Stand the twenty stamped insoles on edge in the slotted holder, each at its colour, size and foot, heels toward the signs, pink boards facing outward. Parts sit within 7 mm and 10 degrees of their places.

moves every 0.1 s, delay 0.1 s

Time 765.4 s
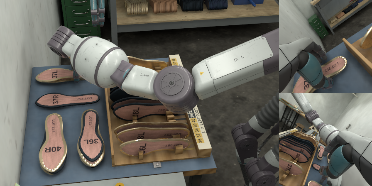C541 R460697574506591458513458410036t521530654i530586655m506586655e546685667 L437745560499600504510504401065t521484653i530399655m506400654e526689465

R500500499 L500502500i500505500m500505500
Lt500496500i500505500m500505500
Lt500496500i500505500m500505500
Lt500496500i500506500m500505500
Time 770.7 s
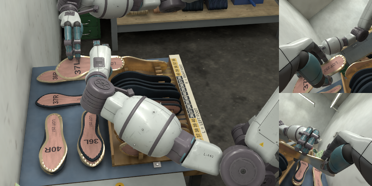C541 R444702525509571430505430429004t521544654i530567656m506569654e531703632 L467707522490568573507574433048t521478653i529410654m506409655e568718419

hold
R500500500i499485494
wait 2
Lt500489498i500507499m500504499
Lt500501500i500501500m500501500
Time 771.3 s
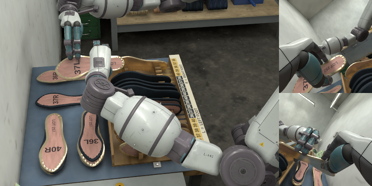C541 R444702525509571430505430429003t521545654i530567656m505568654e531703632 L467707522490568573507574433049t521479653i529410655m505409655e568718419

Li500499500m500499500
L500498498
L501489488t500499500i500499500m500498500
L503479475499499501500t500500499i500499500e504488481
L503476462498499500500t500504500i500494500m500494500e506482474
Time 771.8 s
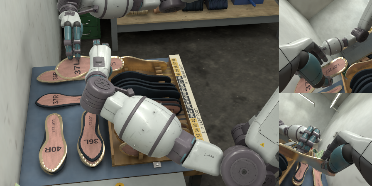C541 R444702525509571430505430429003t521545654i530567656m505569655e531703632 L467704519490568573507573433052t521480653i529408655m505407655e568718418

L502480455497500500500t500507500i500491500m500492500e506481472
L500491450494500499500t500505500e507481473
R502501497501500500500 L499501449492500498500e508481474
R513499484505500502500e500495507 L498504448491500498500e508480475
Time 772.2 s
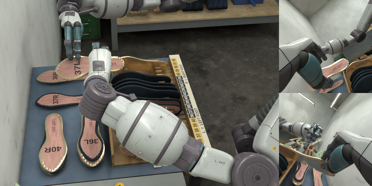C541 R444702525509571431505430429003t521545654i530567656m505569655e531703632 L469698500490572568508569428066t521486653i529400655m505400655e572710407

R527501469510500503500e500493509 L499506448491500499500e507481476
R535500460513500504500e498492508 L500505447491500499500e507481478
R535498458513500504500e495490504 L499505447491500498500e507480480
R534499458512500504500e492488500 L499505448491500498500e506480481
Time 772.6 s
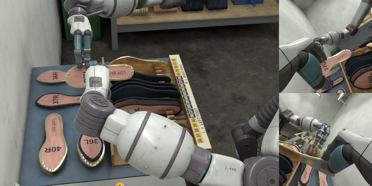C541 R455703513505581442508441419003t521545654i530567656m505569655e530701635 L469701478491580559509560420066t521486653i529399655m505399655e575702397

R534501459512500504500 L498506449491500498500e505481483
R534501459512500504500 L498506448491500499500e505481484
R535500458513500504500 L499506448490500499500
R535499458513500504500 L499505448490500499500
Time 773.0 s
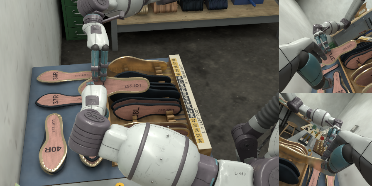C541 R469704497500590457511457410003t521545654i530567656m505569655e526696634 L469704456493587549511549414066t521486653i529399655m505399655e578695390

R534500458512500504500 L498506448491499498500
R534501459512500503500 L498507448491499498500
R534501459513500503500 L498505452491500499500e501482490
R534501458513500504500 L499503469494500499500
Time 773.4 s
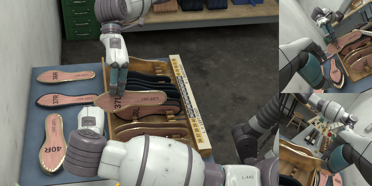C541 R484705481494596474512475404003t521545654i530567656m505569655e519690624 L469707434494593537513538408066t521486653i529399655m505399655e579688385

R534501458512499504500 L500501488
R534502459512499504500
R532501462512500504500e482482454
R521500475
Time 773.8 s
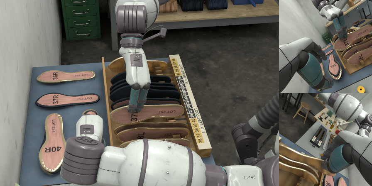C541 R498706465488599492514494401003t521545654i530567656m505569655e511684606 L469707428495594534513534407066t521486653i529399655m505399655e579685384

R508499490503500501500
hold
hold
L500500501
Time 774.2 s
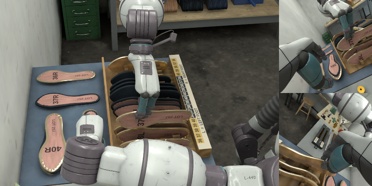C541 R502706461486599497514499401003t521545654i530567656m505569655e508680598 L469707428495594534513534407066t521486653i529399655m505399655e579685384

hold
hold
R500500499 L501500500
hold
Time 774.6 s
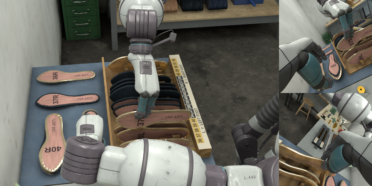C541 R502706461486599497514499401003t521545654i530567656m505569655e508680598 L469707428495594534513534407066t521486653i529399655m505399655e579685384

hold
hold
hold
R504502500498502504500 Lt500495500i500503500m500504500
R507503501496503508500 Lt500492500i500507500m500507500
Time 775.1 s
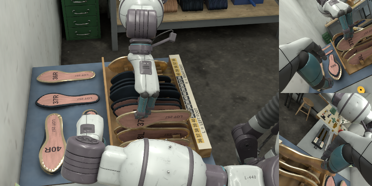C541 R501706461486599497514499401003t521545654i530567656m505569655e508680598 L469707429495594534513534407066t521486653i529399655m505399655e580685383

R509505501496504510500 Lt500489500i500510500m500510500
R508505501496503510500t503520494m501494497 Lt500489500i500511500m500511500
R506515500497502506500 L500499500t500492500i500505500m500506500
R503525500499501502500 Lt500498500i500504500m500504500
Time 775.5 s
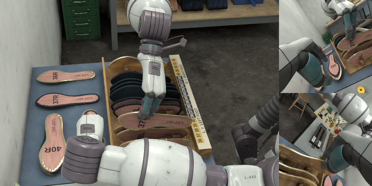C541 R504707461474596492510494401003t521545654i530567656m505569655e510684601 L469707429495594534513534407045t521475653i529409655m505410655e580685383

R500526500 Lt500498500
R499519500 Lt500499500i500503500m500502500
R500514500500499500500 Lt501492499i500506499m500504499
R501512500500498500500 Lt500499500i501500500m501500500
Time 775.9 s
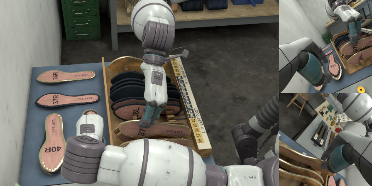C541 R504716461472596492509494401003t521545654i530567656m506569655e512689603 L469707429495594534513534407037t521471653i529414655m505414655e580685383

R500512500500498500500 Lm500499500
R500514500 Lm500498500
R500514500 Li500499500
R500512500
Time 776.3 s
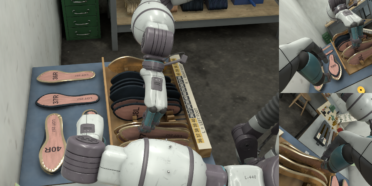C541 R504722461472596491511494401003t521545654i530567656m506569655e514692604 L469707429495594534513534407035t521470653i530414655m506414654e580685383

R500507500 L500500500
hold
hold
hold
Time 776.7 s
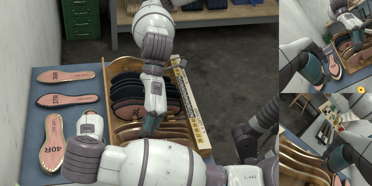C541 R504725461472596491511494401003t521545654i530567656m506569655e515694604 L469707429495594534513534407036t521470653i530414654m506414654e580685383

Rt502510497i500493497m500497498
Rt500499500i500499500m500499500 L500500500500500501500
Ri500501500m500501500
hold
Rt500500499i500501500m500501500
Rt500499500i500501500m500501500
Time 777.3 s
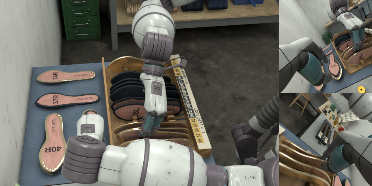C541 R505725461472596491511494401007t521543654i530569656m506570655e515694604 L469707429494594534513534407036t521470653i530414654m506414654e580685383

Rt500496500i500506500m500505500
R500498500t501493500i500510499m500508500
R500485500t501492499i500511499m500510500e494489500
R499471502t500492499i500510499m500510500
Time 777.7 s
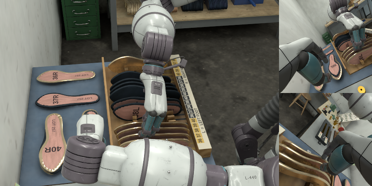C541 R505725461472596491511494401018t521538654i530576655m506577655e515694604 L469707429494594534513534407036t521470653i530414654m506414654e580685383

R491466511t500491500i500510500m500511500
R482473522501499498500t500490500i500510500m500511500
R472486534501499497500t500490500i500510500m500511500
R468499540501499497500t500489500i500510500m500511500
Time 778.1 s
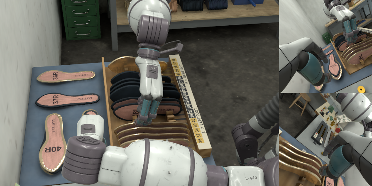C541 R500712467473596491512494401043t521527653i530589655m506590655e512686607 L469707428494594534513535407036t521470653i530414654m506414654e580685383

R465506543501499497500t500489500i500511500m500511500
R466506542501499497500t500489500i500511500m500511500 L499499504
R465505542501500497500t500489500i500511500m500510500 L495497520502500500500
R466506542501500497500 L490495538505500500500
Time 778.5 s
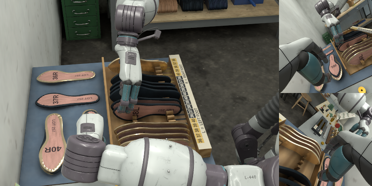C541 R485714484477597492513495401070t521513653i530603655m506605655e514683621 L469707430494594534513535407036t521470653i530414654m506414654e580685383

R465506543502499497500m500502500e508491525 L487493549506500500500
R466506544502499497500e507491523 L486492552506500500500
R466505543501499497500e507493520 L486491551506500501500
R467507542501499497500e507496517 L487494550507500501500
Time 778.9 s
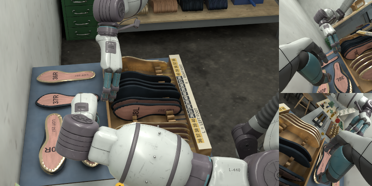C541 R471716502482598493514496401080t521508654i530608655m506608655e517680632 L463703450494591542513542410036t521470653i530414654m506414654e574689390

R466505541501499498500 L487492550507500501500
R466506542502499497500 L487493550507500501500e483509520
R466506543502500497500 L487493550507500501500
R465505542502500498500 L487492550507500501500
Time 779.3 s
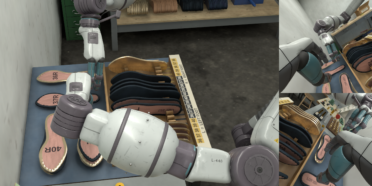C541 R457719519486599494516497401080t521507654i530608655m506608655e520679638 L457700471493586550512550414036t521470653i530414654m506414654e566694398

R466505542501499498500 L487492550506500501500
R466506542501499497500e499493502 L487492550506500501500e483508525
R466506543502499497500 L487492550507499501500e483507526
R466506542502499498500 L487493550507499501500e484508528
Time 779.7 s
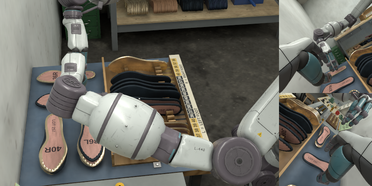C541 R442721536490599495517497401080t521507654i530608655m506608655e520677640 L451697492493582557511558419036t521470653i530414654m506414654e558697408

R467507541502499498500 L487494550507500501500e483509530
R469511539502500498500 L488494547506500501500
R476521529502500498500 L492496530
R484530519 L497497511
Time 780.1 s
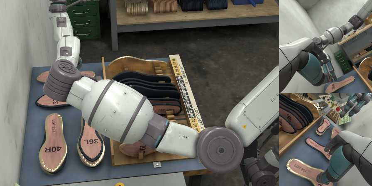C541 R429725552494600497518498402080t521507654i530608655m506608655e518675638 L445694512492576564510565424036t521470653i530414654m506414654e550700420

R494536508501500500500 L500499499
R499534501 L501499498501500501500
R500523499
hold
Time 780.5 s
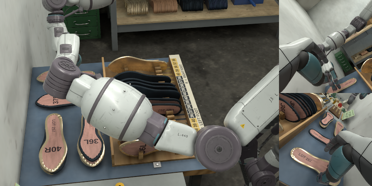C541 R426739555495600497518499402080t521507654i530608655m506608655e518680634 L445693512491576565510565425036t521470653i530414654m506414654e549701422

R500501501
hold
hold
hold
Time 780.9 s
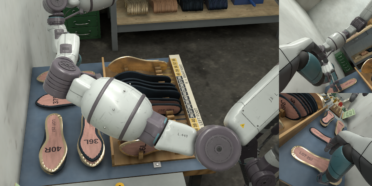C541 R426740555494600498518499402080t521507654i530608655m506608655e518681633 L445693513491576565510565425036t521470653i530414654m506414654e549701422

R500511498t500503500i500498500m500496500e499500497
R500521497501500499500t500504500i500497500m500495500e499504494
R500522498t500504500i500497500m500495500
R499516499t500504500i500496500m500495500
